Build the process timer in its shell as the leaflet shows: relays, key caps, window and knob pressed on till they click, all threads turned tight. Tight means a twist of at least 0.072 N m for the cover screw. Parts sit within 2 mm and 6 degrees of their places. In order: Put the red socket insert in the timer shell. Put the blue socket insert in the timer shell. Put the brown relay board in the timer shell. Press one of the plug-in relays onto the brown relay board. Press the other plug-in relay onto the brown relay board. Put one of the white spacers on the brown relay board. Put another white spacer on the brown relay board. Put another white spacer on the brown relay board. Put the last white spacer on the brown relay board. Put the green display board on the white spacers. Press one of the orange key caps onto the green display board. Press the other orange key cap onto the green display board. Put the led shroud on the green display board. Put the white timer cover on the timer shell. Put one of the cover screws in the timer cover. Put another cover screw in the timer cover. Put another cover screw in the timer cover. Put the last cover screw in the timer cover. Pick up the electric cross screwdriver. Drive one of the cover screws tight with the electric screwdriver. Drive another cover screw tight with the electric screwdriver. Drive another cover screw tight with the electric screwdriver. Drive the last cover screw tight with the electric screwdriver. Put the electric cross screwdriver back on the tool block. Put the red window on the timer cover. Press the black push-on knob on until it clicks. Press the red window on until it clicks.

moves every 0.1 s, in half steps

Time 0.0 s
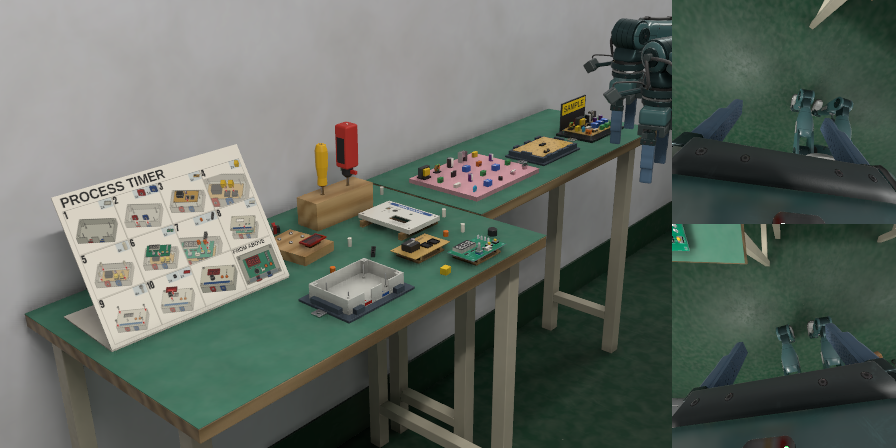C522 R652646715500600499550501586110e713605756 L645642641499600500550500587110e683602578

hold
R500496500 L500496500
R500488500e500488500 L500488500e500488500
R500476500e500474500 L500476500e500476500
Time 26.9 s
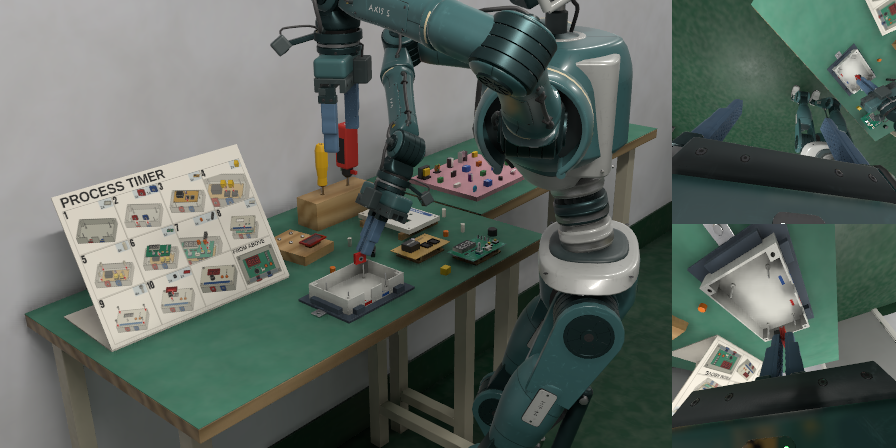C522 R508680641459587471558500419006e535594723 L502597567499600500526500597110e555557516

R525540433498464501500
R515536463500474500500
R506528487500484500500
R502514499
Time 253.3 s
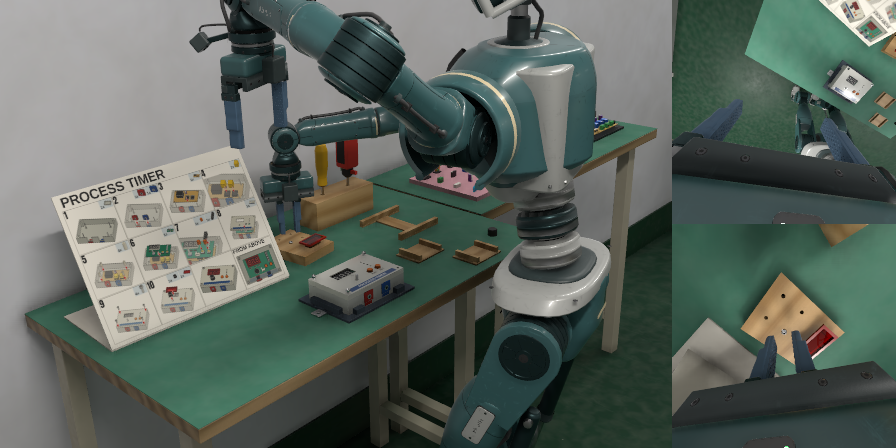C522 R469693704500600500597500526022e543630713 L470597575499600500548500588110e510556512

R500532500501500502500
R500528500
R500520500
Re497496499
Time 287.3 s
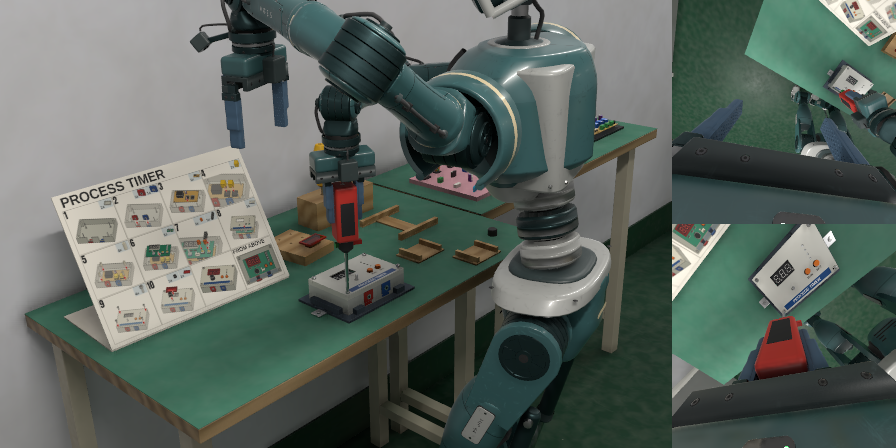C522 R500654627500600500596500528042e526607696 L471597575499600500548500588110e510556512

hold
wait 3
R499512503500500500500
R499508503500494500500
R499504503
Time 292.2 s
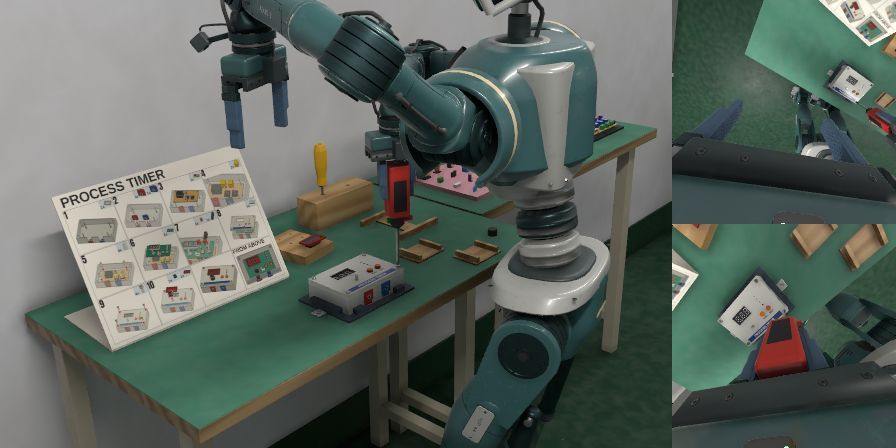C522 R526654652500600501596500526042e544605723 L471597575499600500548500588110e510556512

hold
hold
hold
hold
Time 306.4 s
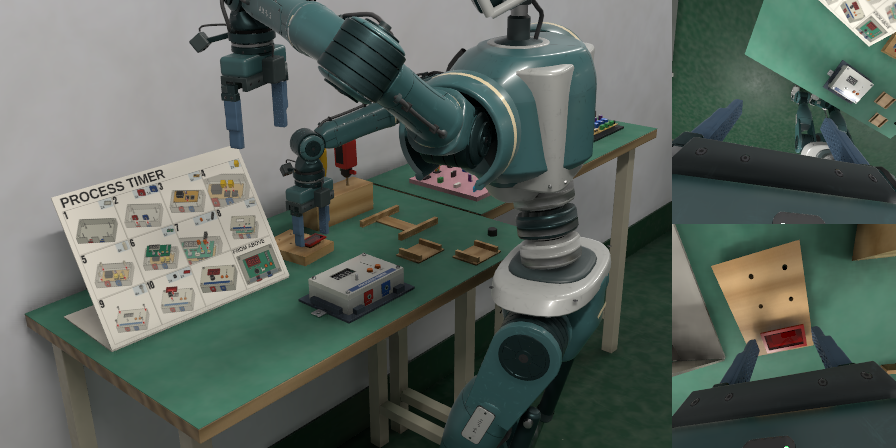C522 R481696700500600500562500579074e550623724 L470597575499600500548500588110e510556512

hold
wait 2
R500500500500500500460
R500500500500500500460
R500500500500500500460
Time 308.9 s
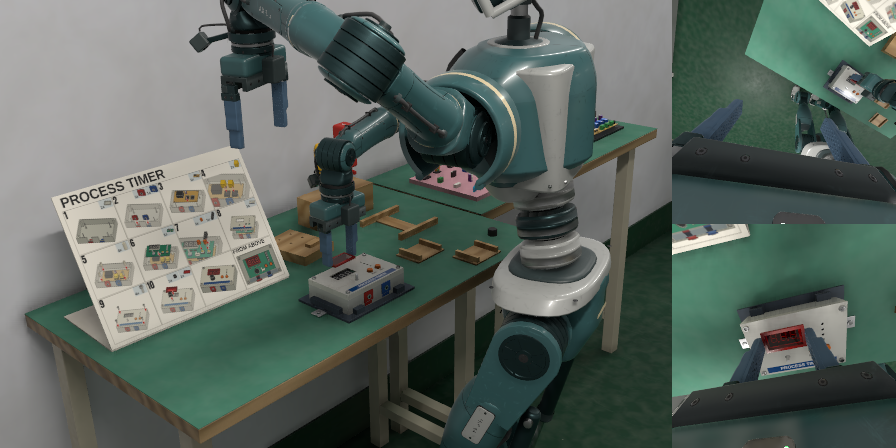C522 R497686649499600501570500571057e539625711 L470597575499600500548500588110e510556512

R506526480500502500500
R501518497
hold
hold
R500500500
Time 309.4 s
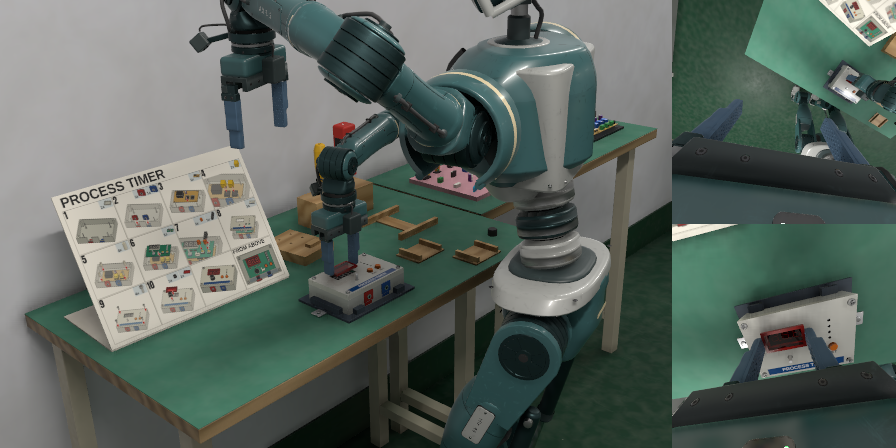C522 R497689648499600501571500571057e538627709 L470597575499600500548500588110e510556512

hold
R501504502
R503506501
R501510502
R500510500
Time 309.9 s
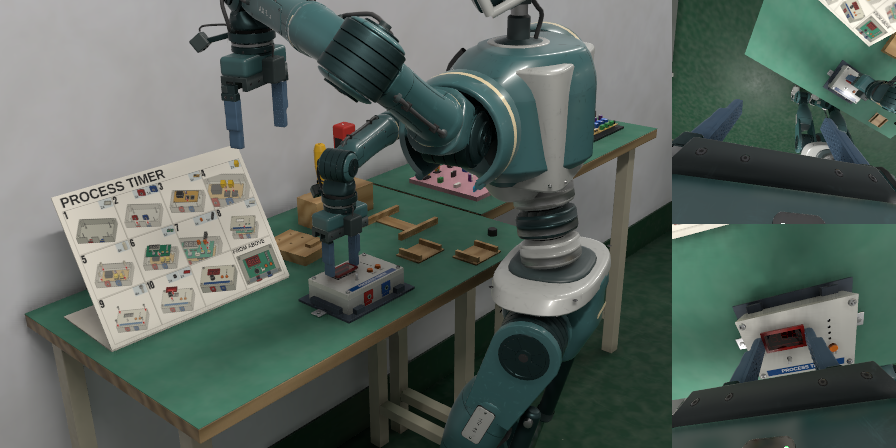C522 R498690648499600501571500571057e539627709 L470597575499600500548500588110e510556512

R500508500
R500506500
R501506502
R501504502
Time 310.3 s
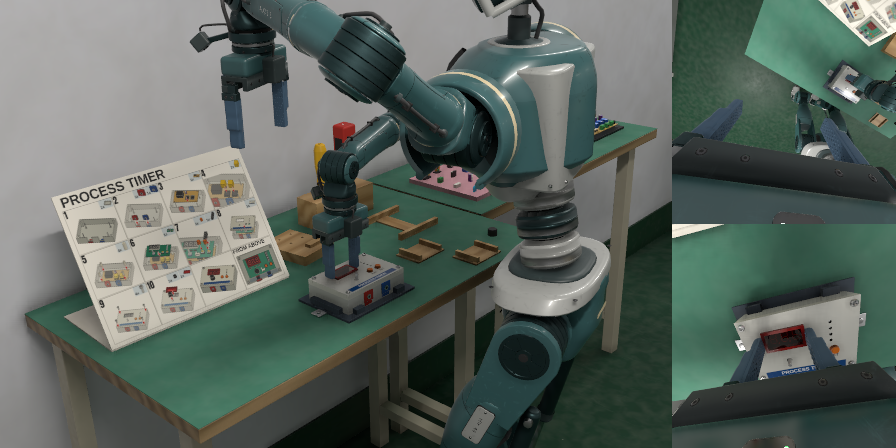C522 R498691648499600501571500571057e539628709 L471597575499600500548500588110e510556512

hold
R498504501
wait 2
R500504500
R502504499
hold
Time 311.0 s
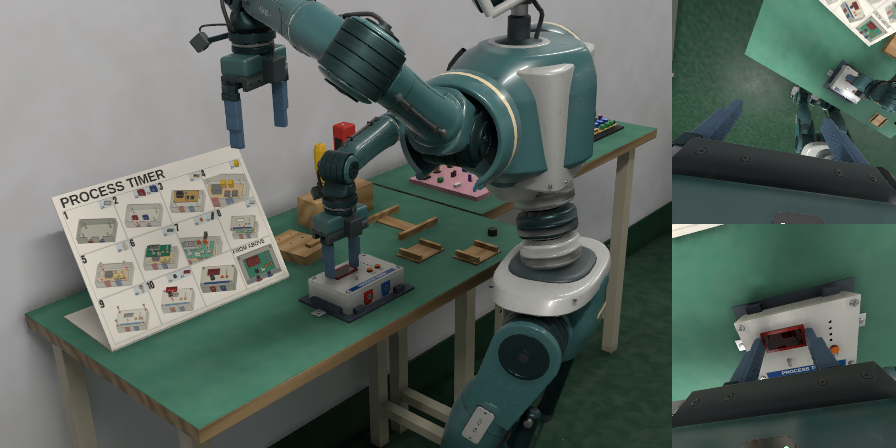C522 R498691648499600501571500571057e539628709 L470597575499600500548500588110e510556512

hold
R500504500
R499504503
hold
hold
R500506500
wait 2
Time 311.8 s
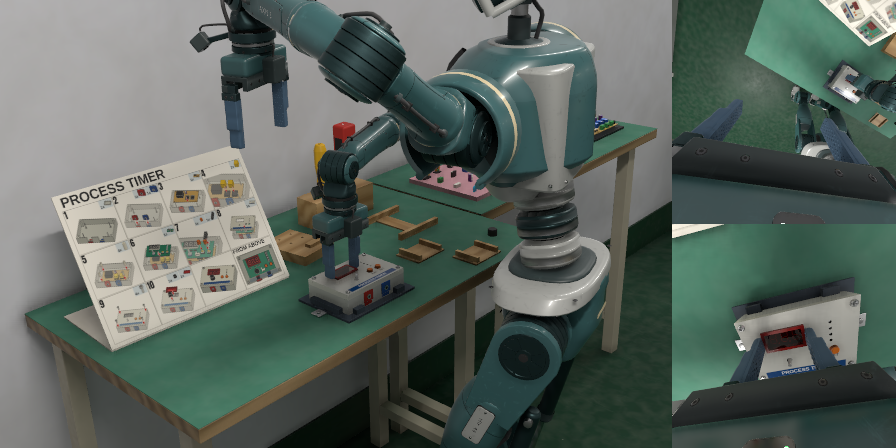C522 R498691648499600501571500571057e539628709 L471597575499600500548500588110e510556512

R499508498
R500514500
R500520500
R500524500
R500526500
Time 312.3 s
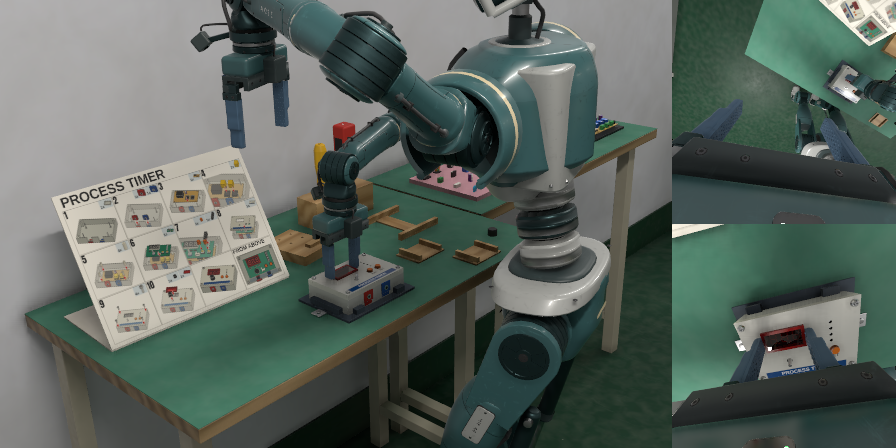C522 R498691648499600501571500571057e539628709 L471597575499600500548500588110e510556512

R500528500
R500528500
hold
hold
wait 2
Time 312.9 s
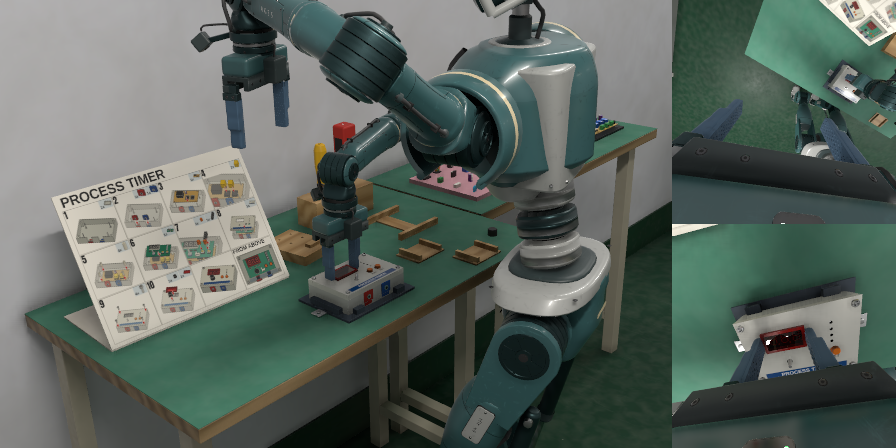C522 R498692648499600502571500571057e539628709 L471597575499600500548500588110e510556512

R500522500
R501516502
R503510501
R503508501
hold
R503506501
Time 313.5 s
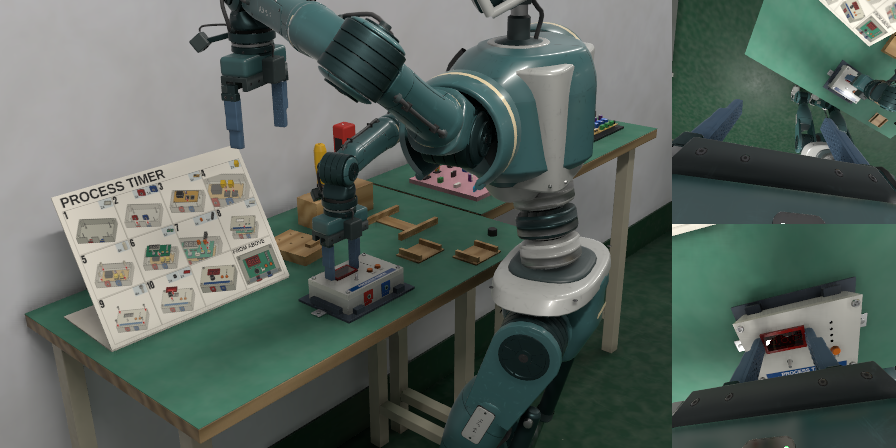C522 R498692648499600501571500571057e539628709 L470597575499600500548500588110e510556512

R503506501500502500500
R503508501
R503508501500500500500
R502508499
R501508497
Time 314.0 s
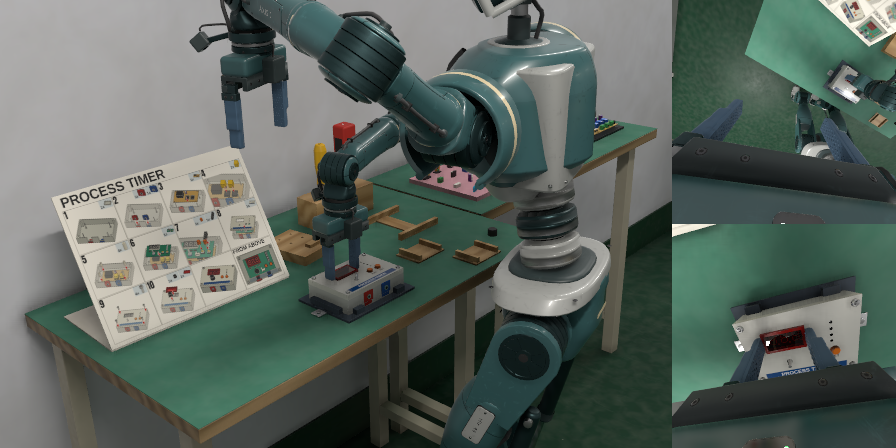C522 R498692648499600501571500570057e539628709 L470597575499600500548500588110e510556512

R499508498
R497506499
hold
R498508501
hold
R499506503
R502506503
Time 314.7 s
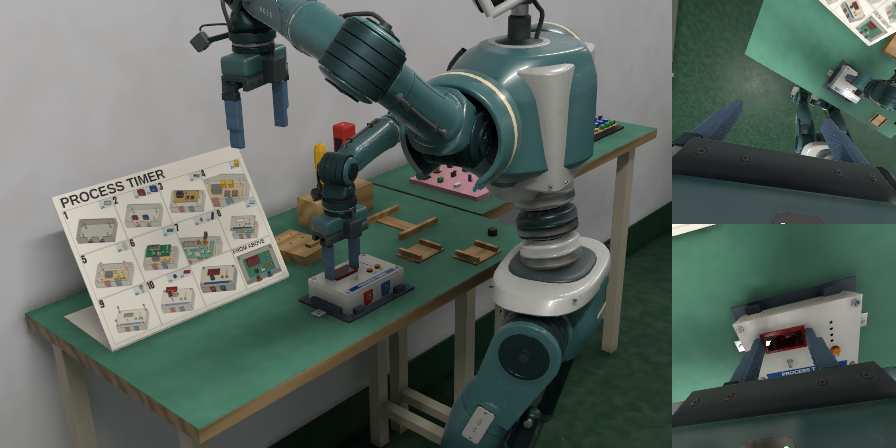C522 R498692648499600501571500570057e539628709 L471597575499600500548500588110e510556512

hold
R503508501
R504508500
hold
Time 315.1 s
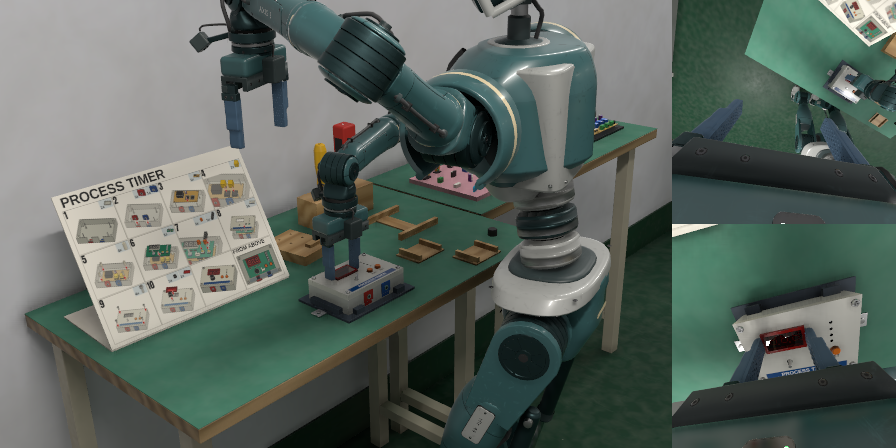C522 R498692648499600501571500570057e539629709 L470597575499600500548500588110e510556512

R503508498
R504508495
hold
R501506495
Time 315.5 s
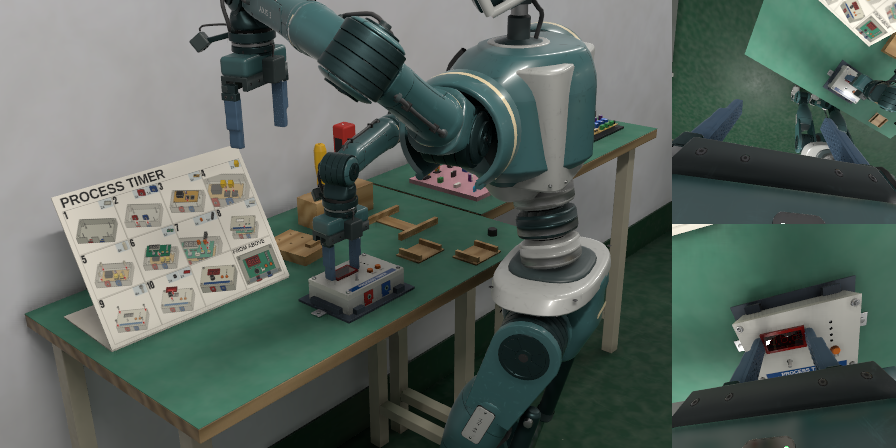C522 R498692648499600501571500570057e539629709 L470597575499600500548500588110e510556512

R499506494
hold
R498508497
R495506496
R493506497
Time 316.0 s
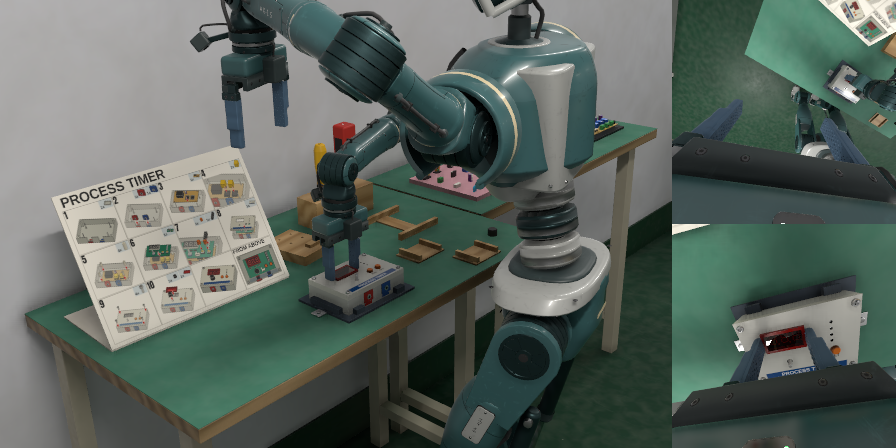C522 R498692647500600501571499570057e539629708 L471597575499600500548500588110e510556512

R493506500
hold
R491506501
R490506503
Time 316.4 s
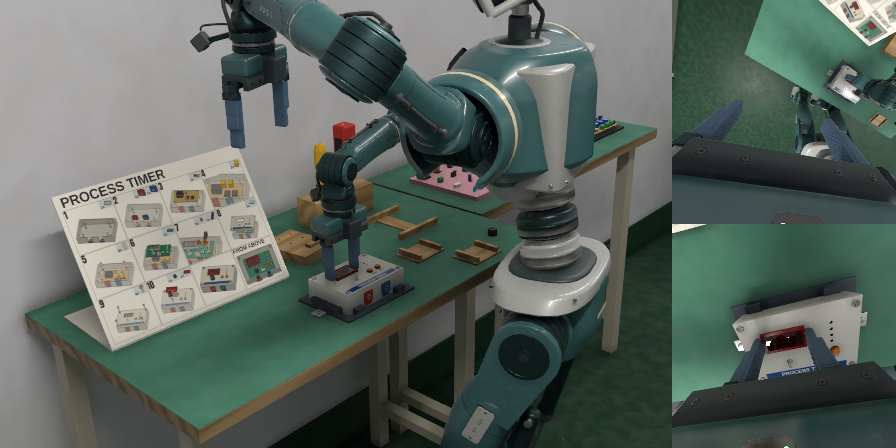C522 R498692647501600501571499571057e539629708 L471597575499600500548500588110e510556512

R490506506
hold
R494506506502500503500
R499506505502498503500
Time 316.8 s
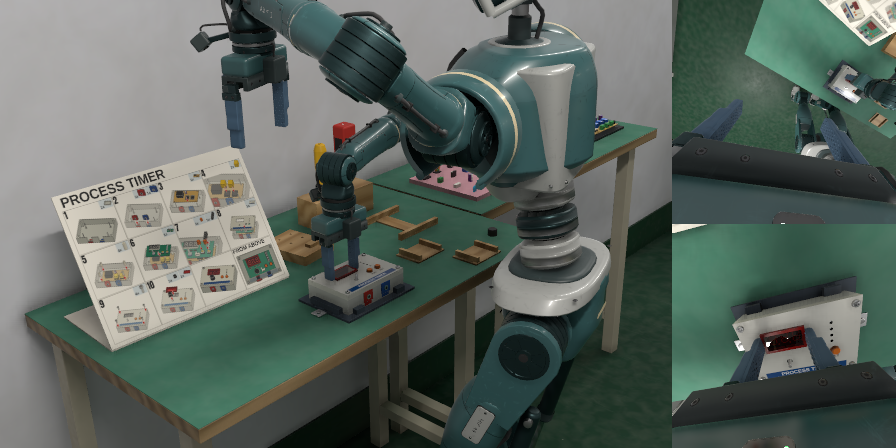C522 R497692648500600500571500571057e539629709 L471597575499600500548500588110e510556512

R500506504502496503500
R502506503501498502500
R502506503
R504508502503504501500
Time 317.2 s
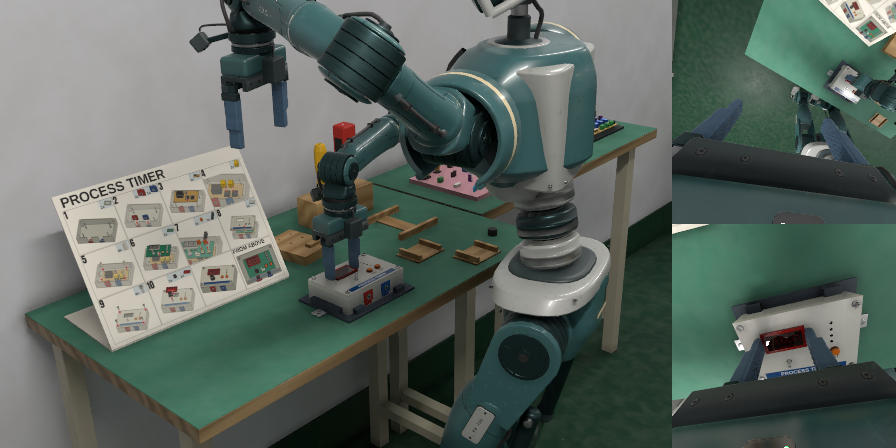C522 R498692648499600500570501571057e539629709 L470597575499600500548500588110e510556512

hold
R503508501500502500500
R504508502
R505506501
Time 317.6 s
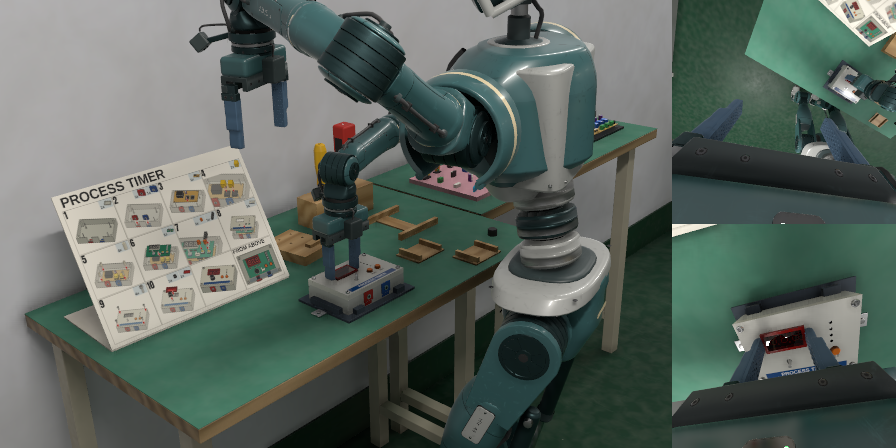C522 R498692648499600500571501570057e540629709 L470597575499600500548500588110e510556512

R507508503
R507508500
hold
R510508501
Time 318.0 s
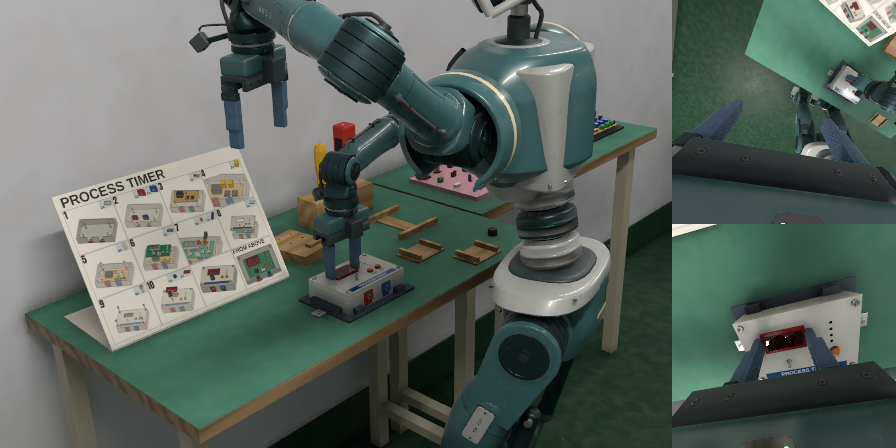C522 R498692648498600500571501570057e540629709 L470597575499600500548500588110e510556512

R512508500
R512508497
hold
R513508494
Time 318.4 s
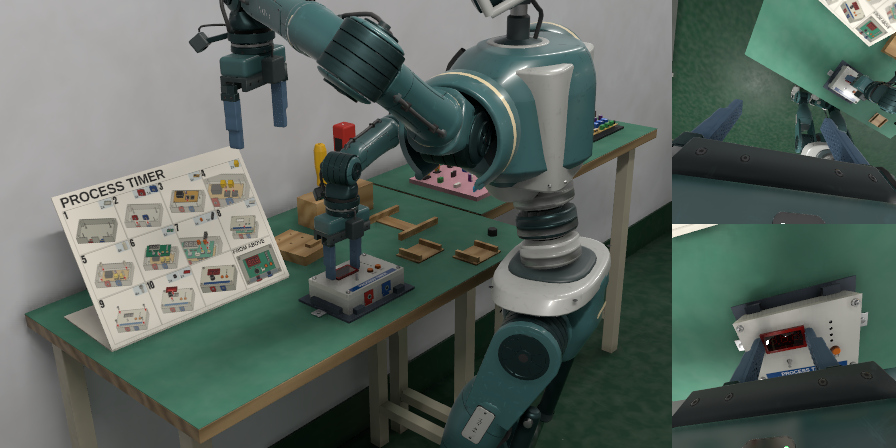C522 R498692648497600501571501570057e540629710 L470597575499600500548500588110e510556512

R509510495
R504510495499498498500
R502512496497498502500
hold
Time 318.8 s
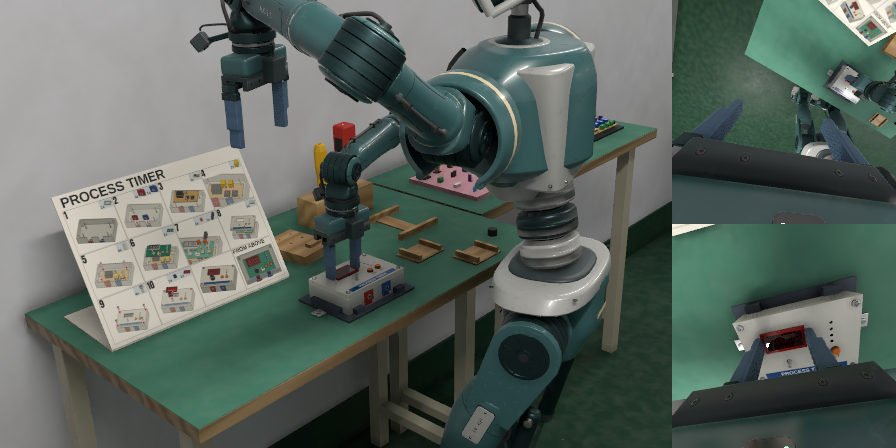C522 R498692648497600500571502571057e540629709 L471597575499600500548500588110e510556512

R501514497
hold
R499516498
R500518500
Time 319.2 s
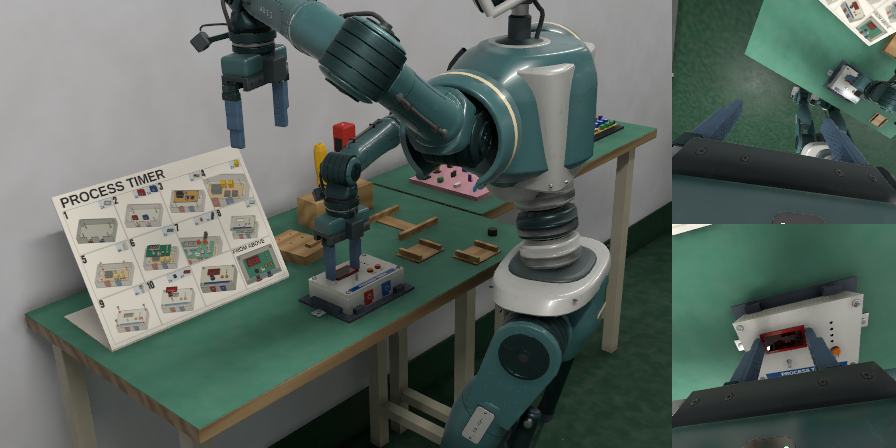C522 R498692648498600500571501571057e540629709 L471597575499600500548500588110e510556512

R500520500498498501500
hold
R502522499499500498500
R503524501
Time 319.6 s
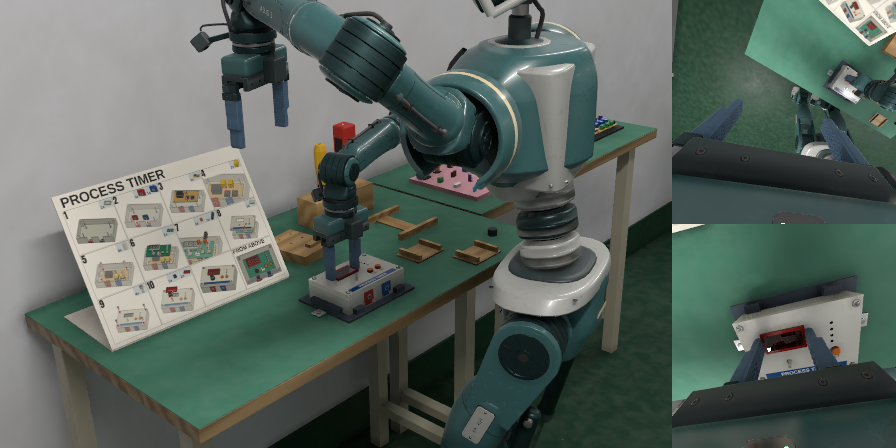C522 R498692648499600500571500571057e540629709 L471597575499600500548500588110e510556512

R503526501499500498500
R503528501500502496500
R504530502
R498502501500500500500
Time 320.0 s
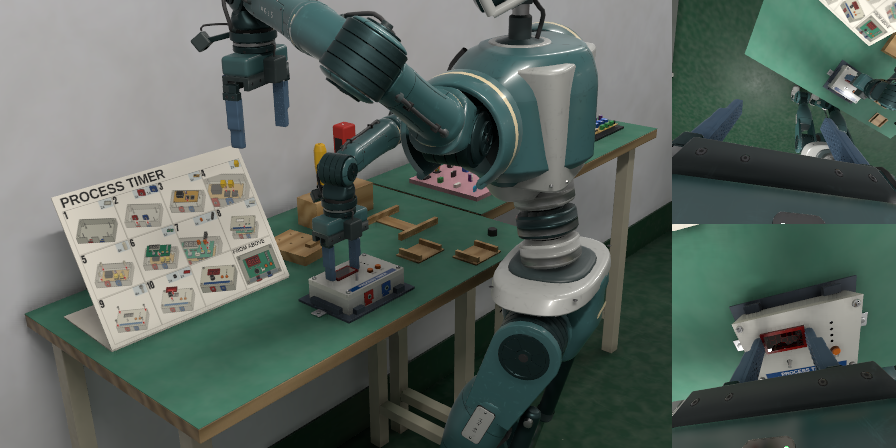C522 R498692648501600500571500571057e539629709 L471597575499600500548500588110e510556512

hold
hold
hold
hold
hold
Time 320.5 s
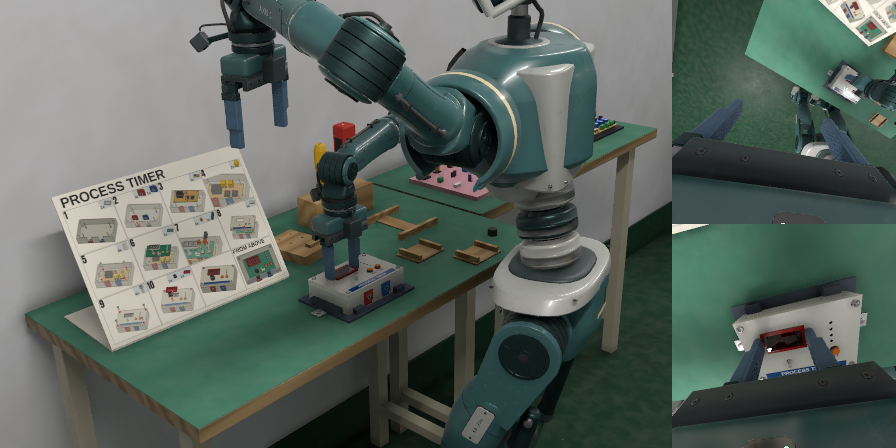C522 R498692648500600500571500571057e539629709 L470597575499600500548500588110e510556512

R500500500
R500496500
R500494500
hold
hold
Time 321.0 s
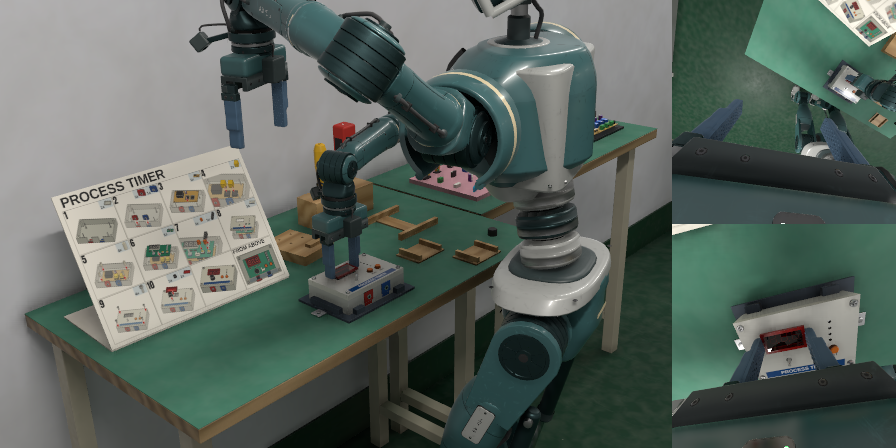C522 R498691648500600500571500571057e539629709 L470597575499600500548500588110e510556512

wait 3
R500502500499500498500
R500502500495500496500
hold
hold
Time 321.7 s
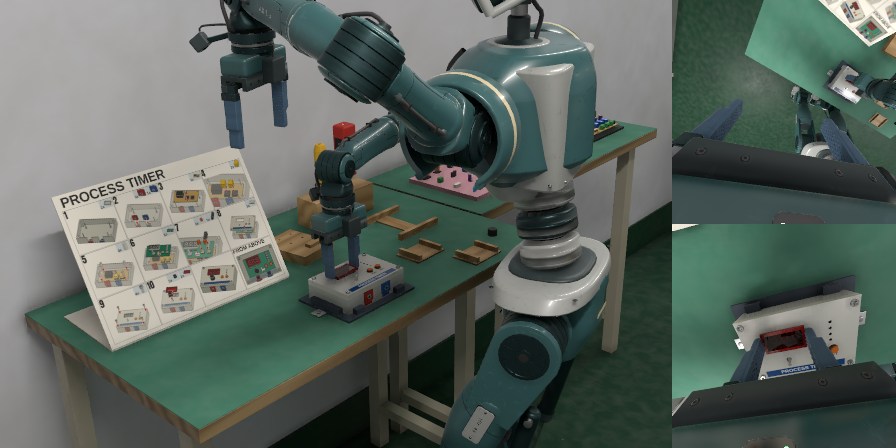C522 R498691648502600498571500571057e540629709 L470597575499600500548500588110e510556512

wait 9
R500502500
R500504500
R499506498
R499506498
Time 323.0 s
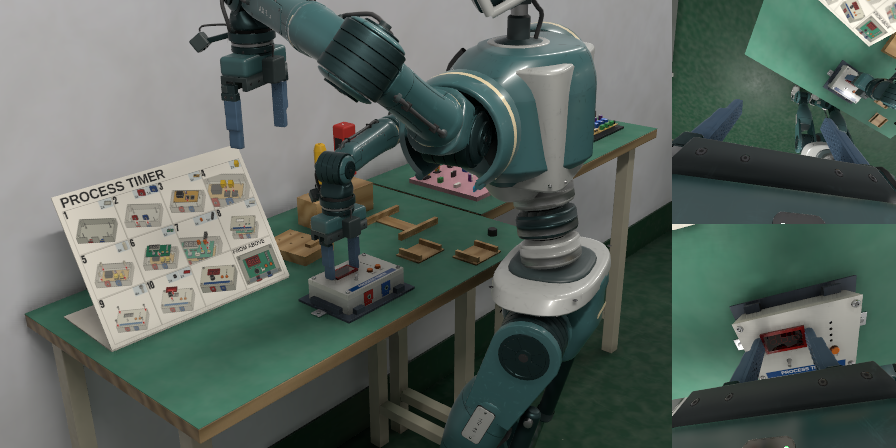C522 R498692648502600498571500571057e540630709 L470597575499600500548500588110e510556512

R499506498
hold
R502504499
R503504501
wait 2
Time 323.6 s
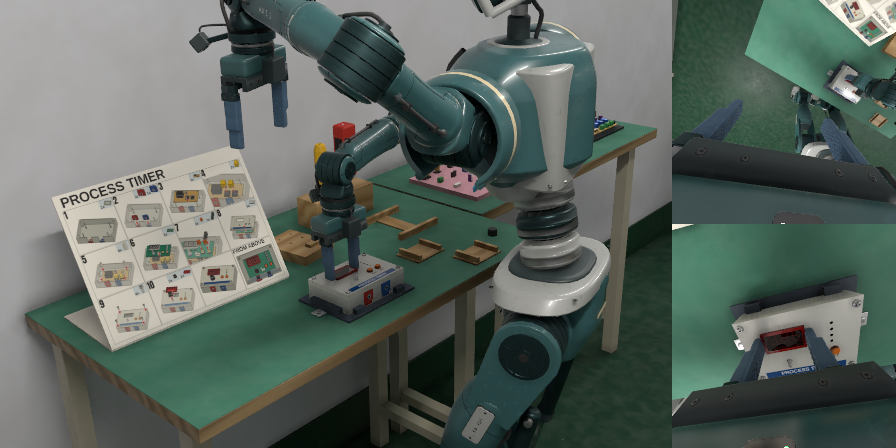C522 R498692648502600498571500571057e540630709 L470597575499600500548500588110e510556512

hold
R498506501
hold
R498504501
R500504500
R502504499
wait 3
R501504502
hold
hold
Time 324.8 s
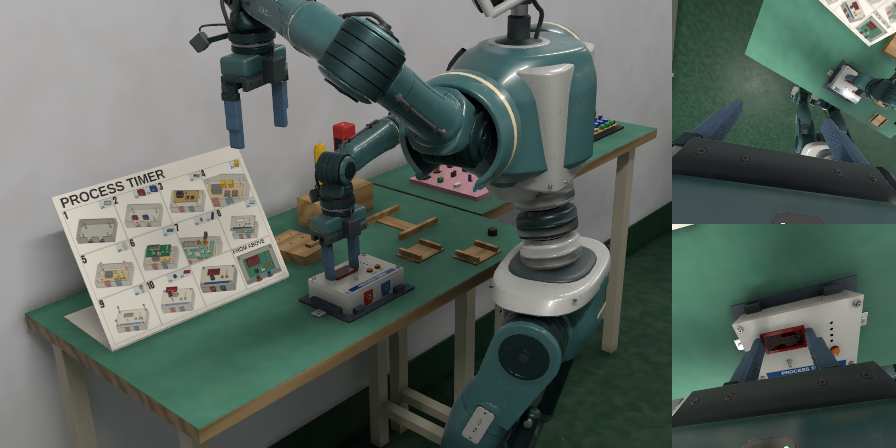C522 R498692648502600498571500571057e540630709 L470597575499600500548500588110e510556512

R501506502
R501510502
R501516502
R501522502
R501526502
R501528502
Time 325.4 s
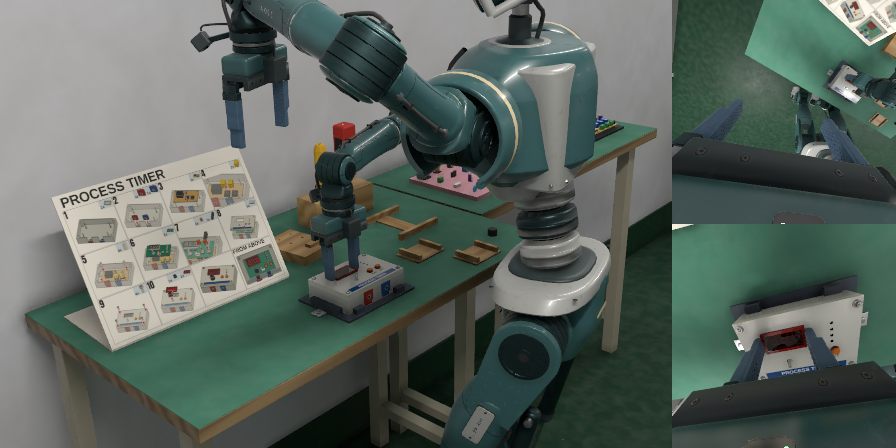C522 R498692648502600498571500571057e540630709 L471597575499600500548500588110e510556512

R501530502
hold
hold
R498502501500500500500
hold
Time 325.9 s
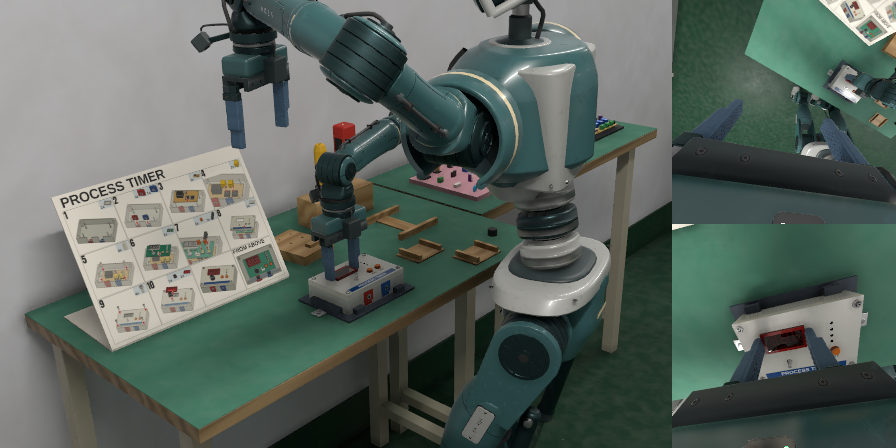C522 R498692648502600499571500571057e540630709 L471597575499600500548500588110e510556512

hold
R498504501
hold
R500500500
